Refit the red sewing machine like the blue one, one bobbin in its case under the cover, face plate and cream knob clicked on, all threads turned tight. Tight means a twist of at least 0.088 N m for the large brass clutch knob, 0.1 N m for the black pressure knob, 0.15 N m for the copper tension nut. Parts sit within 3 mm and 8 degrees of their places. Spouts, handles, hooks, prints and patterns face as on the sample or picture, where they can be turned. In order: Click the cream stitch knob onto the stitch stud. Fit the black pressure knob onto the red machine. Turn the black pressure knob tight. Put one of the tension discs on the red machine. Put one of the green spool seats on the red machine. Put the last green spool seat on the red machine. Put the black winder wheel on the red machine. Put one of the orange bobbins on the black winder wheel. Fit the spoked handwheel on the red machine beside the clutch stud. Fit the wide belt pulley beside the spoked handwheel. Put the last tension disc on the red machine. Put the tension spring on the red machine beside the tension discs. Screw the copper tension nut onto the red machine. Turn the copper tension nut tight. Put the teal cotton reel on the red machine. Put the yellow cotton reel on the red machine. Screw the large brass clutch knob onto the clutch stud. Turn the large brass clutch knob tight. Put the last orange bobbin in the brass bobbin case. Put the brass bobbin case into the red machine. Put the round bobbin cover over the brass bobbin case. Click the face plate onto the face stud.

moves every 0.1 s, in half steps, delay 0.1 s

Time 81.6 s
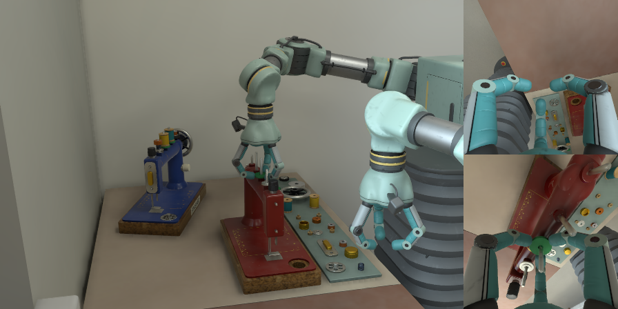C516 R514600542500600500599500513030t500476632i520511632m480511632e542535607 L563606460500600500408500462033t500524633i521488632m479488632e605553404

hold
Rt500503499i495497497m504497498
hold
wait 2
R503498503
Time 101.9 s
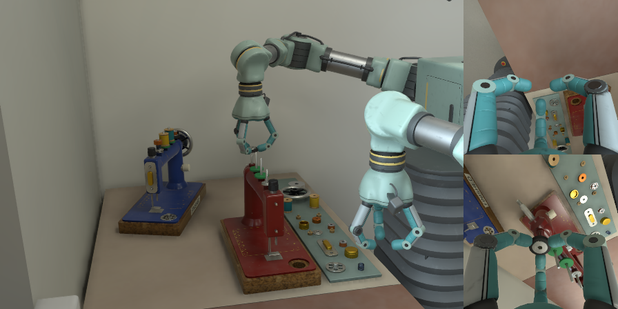C516 R510591568500600500552500415028t500477631i518510631m482510631e547534628 L563606461500600500408500462033t500524633i521488632m479488632e605554404

hold
hold
hold
R503498506
hold
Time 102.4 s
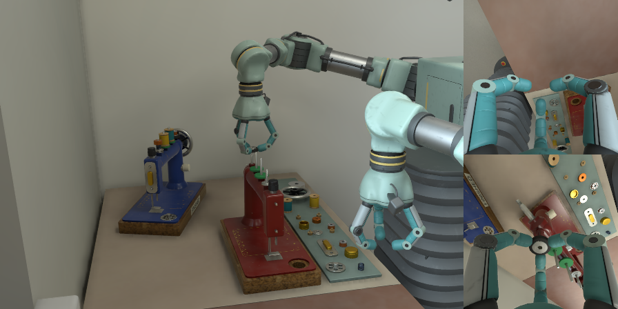C516 R510591568500600500552500415028t500477631i518510631m482510631e547534628 L563606460500600500408500461033t500524633i521488632m479488632e605554404

R503498506
Rm510493494
hold
hold
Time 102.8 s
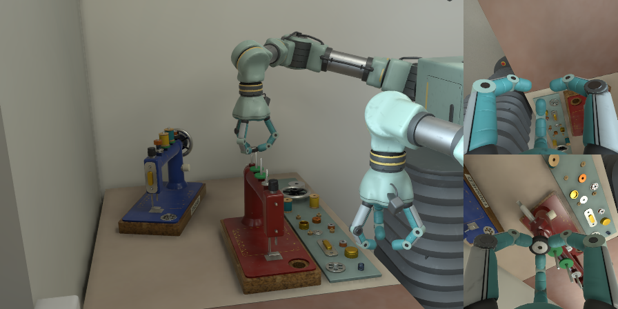C516 R510591568500600500552500415028t500477631i518510631m482510631e547534628 L563606460500600500408500462033t500524633i521488632m479488632e605554404

R503500503
R504504501
R504508501
R501510501
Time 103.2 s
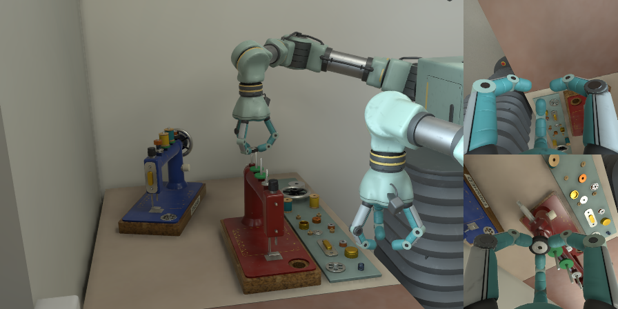C516 R510592568500600500552500415028t500477631i518510631m481510631e547534628 L563606460500600500408500462033t500524633i521488632m479488632e605554404

R501508501
R501508501
R503508503
R503510503
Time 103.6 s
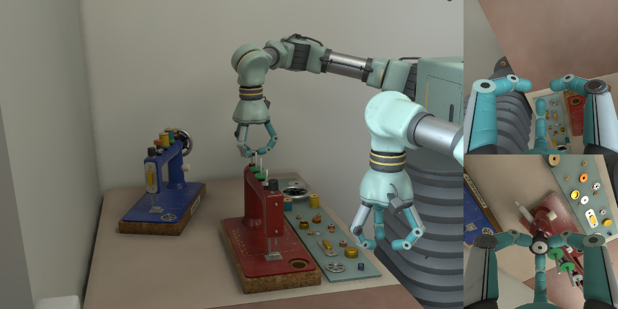C516 R510594568500600500552500415028t500477631i518510631m481510631e547535628 L563606460500600500408500462033t500524633i521488632m479488632e605554404

R503510503
R503512503
R503512503
R503512503
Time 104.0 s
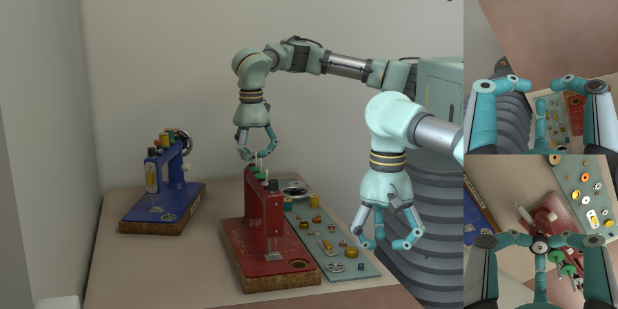C516 R510596568500600500552500415028t500477631i518511631m481510631e547537629 L563606460500600500408500462033t500524633i521488632m479488632e605554404

R503510503
R503510503
R503510503
hold
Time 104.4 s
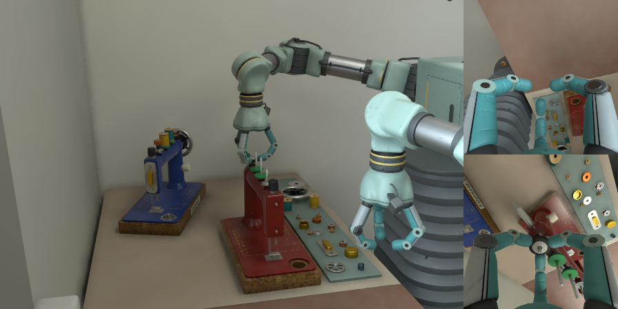C516 R510598568500600500552500415028t500477631i518511631m481510631e546538629 L563606460500600500408500462033t500524633i521488632m479488632e605554404

hold
hold
Rt500506498i493495496m508495496
R503498503500498500500t500502499i497498499m503498499
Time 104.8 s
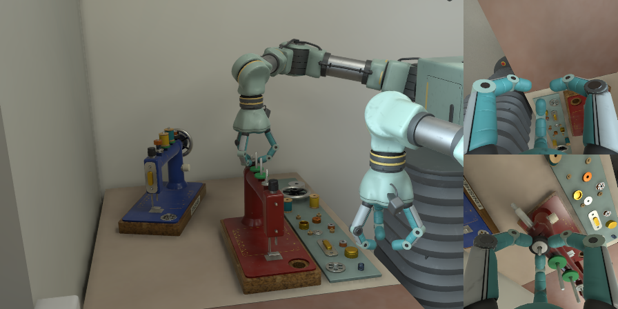C516 R510599568500600500552500415028t500477631i518511631m481510631e546539629 L563606460500600500408500462033t500524633i521488632m479488632e605554404

Rt500499500i501500500m499500500
R503496503500500500500t500498500i502501500m498501500
R503476503t500497499i503502499m498502499
R507458504500496500500t500502500i500499500m502500500
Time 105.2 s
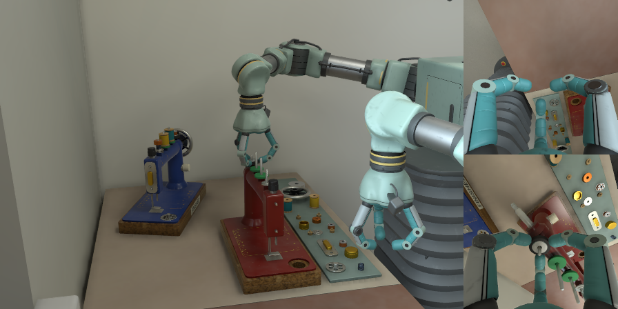C516 R510599568500600501553500415032t500475632i520512632m479511632e546539629 L563606460500600500408500462033t500524633i521488632m479488632e605554404

R528448517500480500500t500505499i496497499m505498498
R554462536500460500500t500508498i492495497m509496496
R579508553500442500500t500508496i489494494m511494494
R593558561500432500500t500499502i503502502m497502502
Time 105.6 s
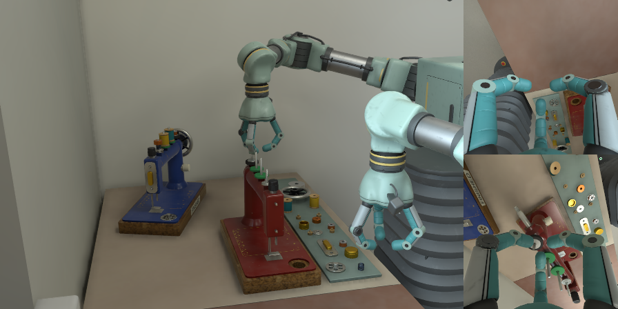C516 R515592572500600501564501423021t500480630i515509630m485509629e549534632 L563606460500600500408500462033t500524633i521488632m479488632e605554404

R605598551500426500500t500496503
R612608532500422500500
R616606501499422499500i503502502m497502502
R618602475499426499500
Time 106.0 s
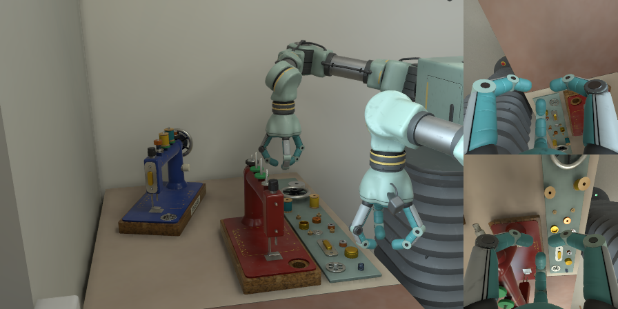C516 R534608579499600500591501460028t500478633i519511632m481511632e554541645 L563606461500600500408500462033t500524633i521488632m479488632e605554404

R617596450499430499500
R613594439500434500500
R599594439500442500500e457558423 Le496498502
R580596451500454500500e464560426
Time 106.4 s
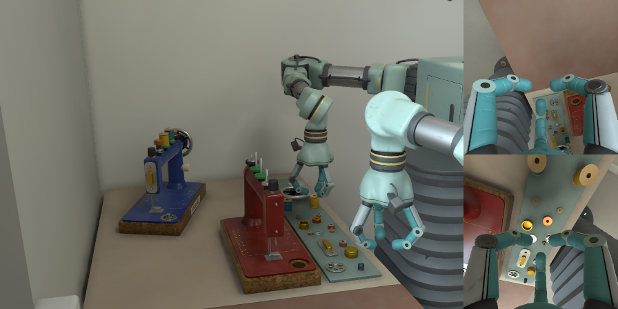C516 R551624572499600500600501497029t500477633i519511633m481511633e550551641 L563606461500600500408500462033t500524633i521488632m479488632e605554404

R551584471499470499500e481558447
R526568486
R508538500
hold
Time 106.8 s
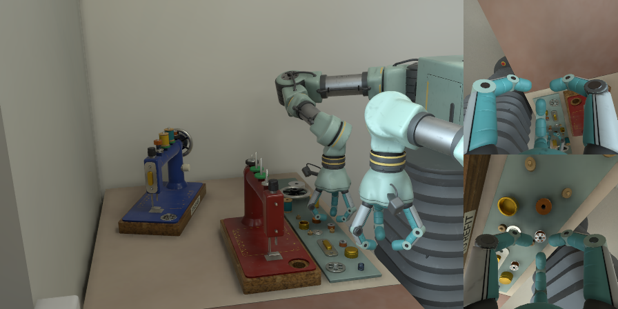C516 R562641565500600500598500519029t500477633i519511633m481511633e545561630 L563606460500600500408500462033t500524633i521488632m479488632e605553404

hold
hold
R500498500
R500500500
R500508500
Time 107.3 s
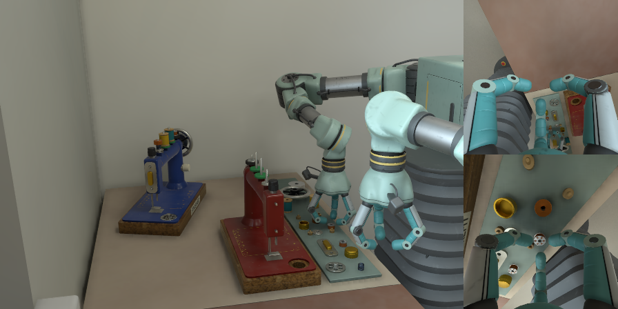C516 R562642565500600500598500519029t500477633i519511633m481511633e546563631 L563606460500600500408500462033t500524633i521488632m479488632e605553404

R501516501501500501500
R501520501
R501516501t500505500i496498500m504498500
R501510501t500506500m504497500
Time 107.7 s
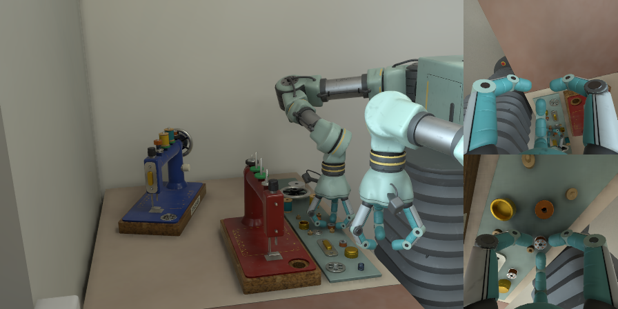C516 R562645565500600500598500519029t500478633i519511633m481511633e546565630 L563606460500600500408500462033t500524633i521488632m479488632e605553404

R501504501t500506500i495497500m504497500
Rt500504500i495497500m504497500
Rt500503500i496497500m505498500
Rt500499500i500500499m502499500
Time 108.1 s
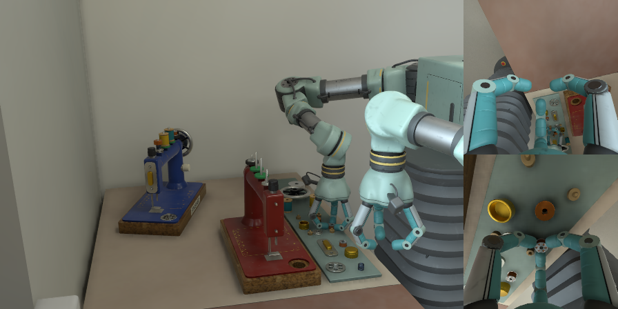C516 R562646565500600500598500519017t500484633i514508633m485508633e546566630 L563606460500600500408500462033t500524633i521488632m479488632e605553404

Rt500505495i491495493m509495493
R501488501t500512491i483490486m516491486
R501474501
R499444501
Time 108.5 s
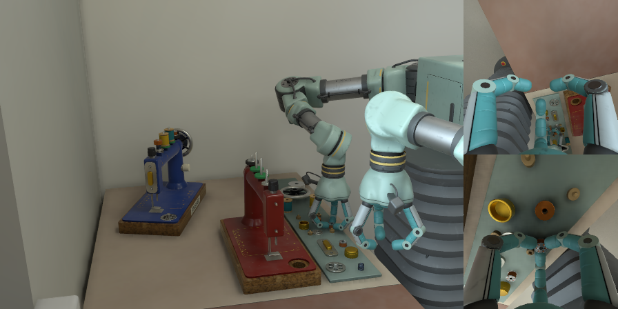C516 R562645565500600500598500519015t500485631i513508632m487507632e546566630 L563606460500600500408500462033t500524633i521488632m479488632e605553404

R492418503m516492488
R472388504
R452370505
R429362506
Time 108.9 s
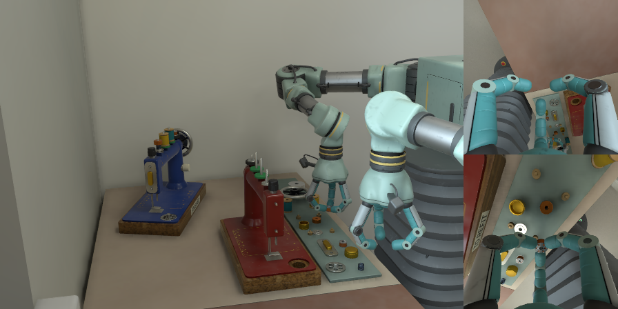C516 R559630565499600500598501519015t500485631i513508632m487507632e546557631 L563606460500600500408500462033t500524633i521488632m479488632e605553404

R414364505
R401372507
R393380507500498500500
R381392508
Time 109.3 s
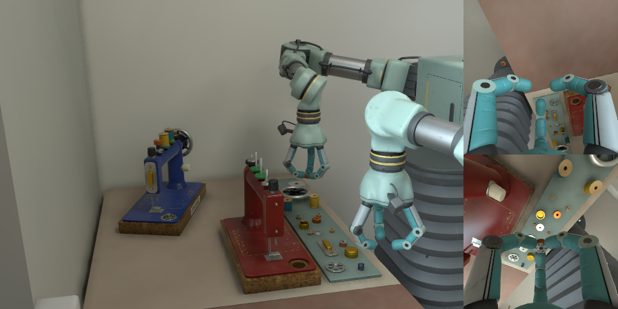C516 R543607566500600500598500519015t500485631i513508632m487507632e549540635 L563606460500600500408500462033t500524633i521488632m479488632e605553404

R373406508500498500500
R367424508
R373444508i483490486m517491486
R404476507t500513491i481489484m519490484
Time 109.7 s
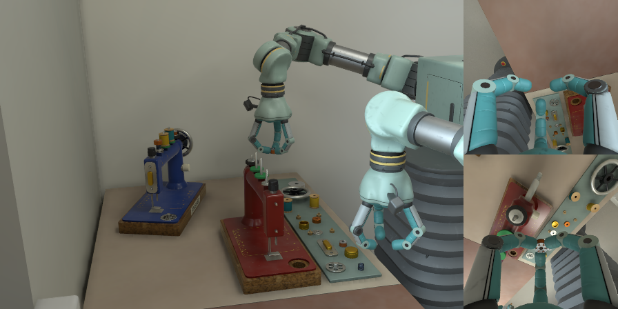C516 R521591568500600500598500520015t500485631i513508632m487507632e550529633 L563606460500600500408500462033t500524633i521488632m479488632e605553404

R441504505t500515490i479488482m521489482
R478516504t500515489i478487480m522488480
Rt500512492i482489485m518490485
Rt500510493i484490487m516492487
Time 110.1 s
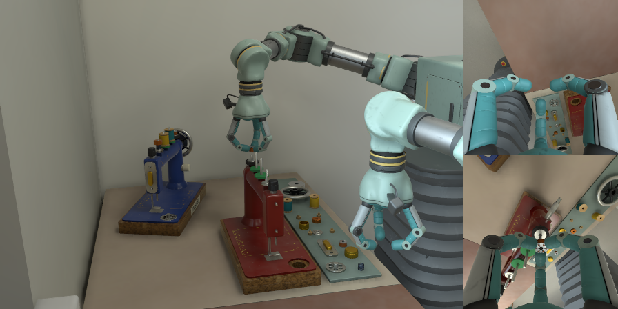C516 R510591568500600500598500520015t500485631i513508632m486507632e548528628 L563606460500600500408500462033t500524633i521488632m479488632e605553404

R503498503
hold
Rt500511493i483490487m517491486
R499504501500498500500
R499508501i483489486
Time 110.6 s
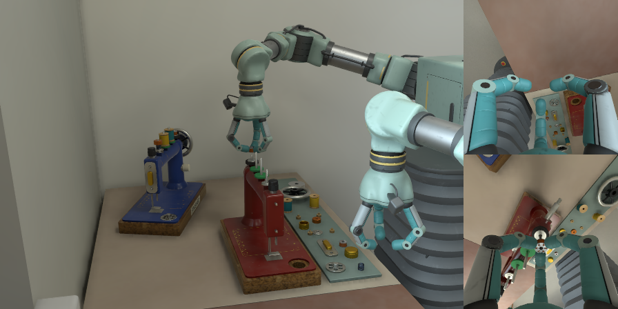C516 R510591568500600500598500520015t500485631i513508632m486507632e548528628 L563606460500600500408500461033t500524633i521488632m479488632e605553404

R499512501
R501512501
R501514501
R503514503
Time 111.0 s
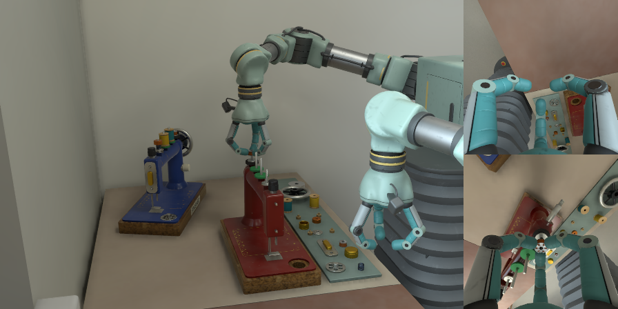C516 R509594568500600500598500521015t500485631i513508632m487507632e548530627 L563606460500600500408500462033t500524633i521488632m479488632e605553404

R503514503
R503514503
R501514501
R501514501
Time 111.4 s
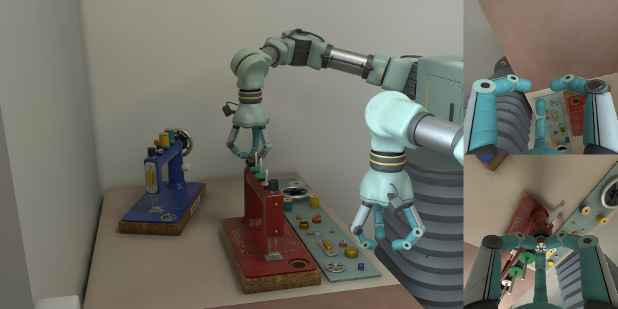C516 R510596568500600500598500521015t500485631i513508632m487507632e547531628 L563606460500600500408500462033t500524633i521488632m479488632e605553404

hold
R503506503t500512492i481488484m519490484
Rt500514490i479487482m521489482
Rt500516489i477486479m523488479
Rt500517488i476486478m524487478
Rt500513491i481489484m519490484
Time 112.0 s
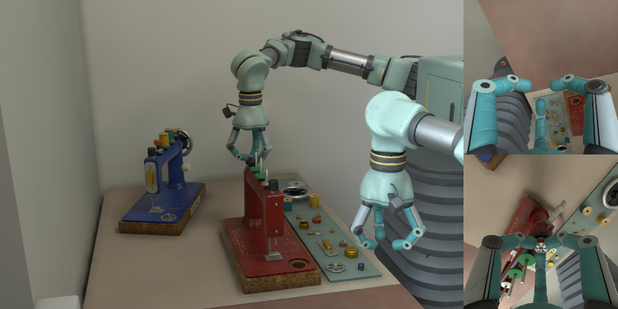C516 R509597568500600500598500521015t500485631i514508632m487507632e547532628 L563606460500600500408500462033t500524633i521488632m479488632e605553404

R503502503t500505498i493496496m507496496
R501500501t500499500i501500500m499500500
R501498501t500498500i502501500m498501500
R503496503t500499500i500501500m500501500
R504478504t500499500i501500500m499501500
R507458510t500493500i505503500m495503500
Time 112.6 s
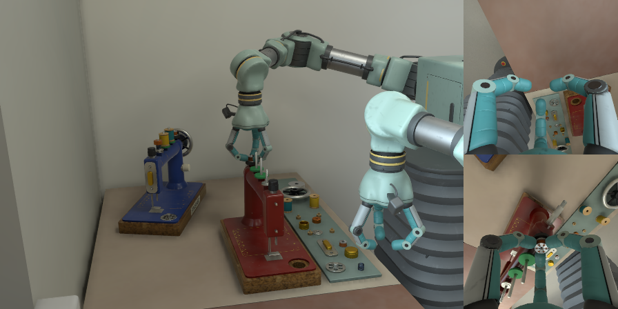C516 R509597568500600500598500521018t500483631i515509632m485508632e547532627 L563606460500600500408500462033t500524633i521488632m479488632e605553404

R521450533t500489501i508504500m491505500
R541464562500502500500t500491501m493504501
R558510591t500496501
R567556605
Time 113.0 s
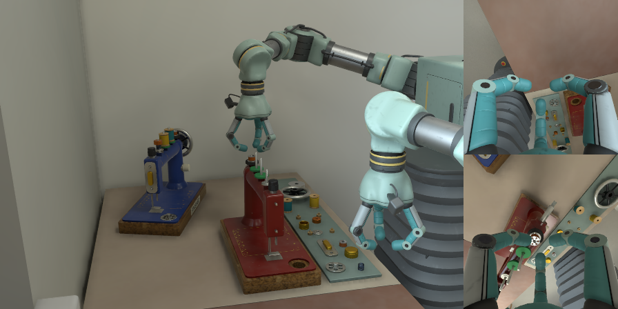C516 R512590572500600500598500521034t500474632i521512632m478512632e550528632 L563606460500600500408500462033t500524633i521488632m479488632e605553404

R571590612500502500500t500501500
R571598612e557554604
R571598609500504500500
R572596607
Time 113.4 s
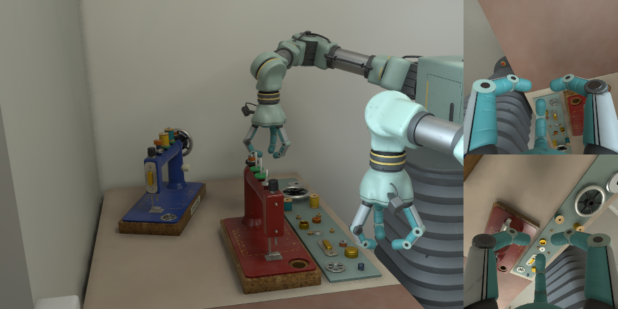C516 R524603591499600500598501519036t500474633i523513632m477512633e560535652 L563606461500600500408500462033t500524633i521488632m479488632e605553404

R572598607
R571596606500502500500
R567594602
R560588591500502500500
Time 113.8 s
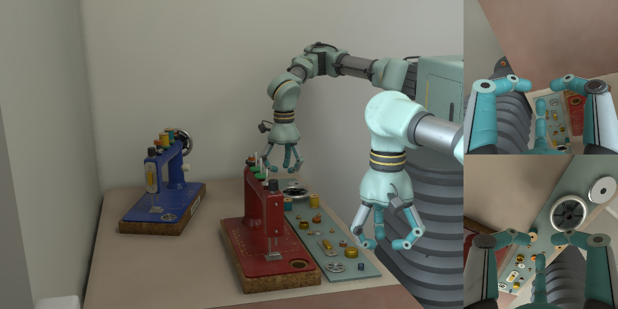C516 R537621610500600500598500518036t500474633i523513632m477513633e574546668 L563606461500600500408500462033t500524633i521488632m479488632e605553404

R544576565
R524560536
R509534511
R501514501
